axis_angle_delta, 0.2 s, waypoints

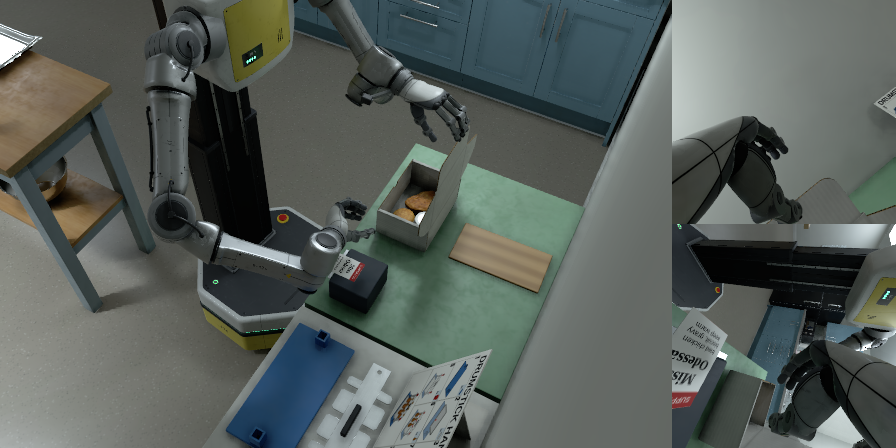R 556 -139 167, 36 79 -50, -91 42 0, 42, tips 14 22 134, 25 80 135, 6 80 135, -11 80 131. L 642 57 370, 62 -1 -79, -79 1 -62, 68, tips 12 -9 134, 25 -93 136, 6 -93 135, -11 -94 131. Base. Camera 1139 -973 1449, -39 48 -78, 79 62 -1

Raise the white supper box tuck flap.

right position: 0.0 0.1 0.0; rotation: -0.94 -0.22 -0.26 0.2; thumb: 0.0 -0.1 0.0; index: 0.0 -0.1 0.0; middle: 0.0 -0.1 0.0; ring: 0.0 0.0 0.0
left position: -0.1 0.1 0.0; gripper: 6.8; thumb: 0.0 0.0 0.0; index: 0.0 0.0 0.0; middle: 0.0 0.1 0.0; ring: 0.0 0.0 0.0
base: 0.4 -2.4 4.1
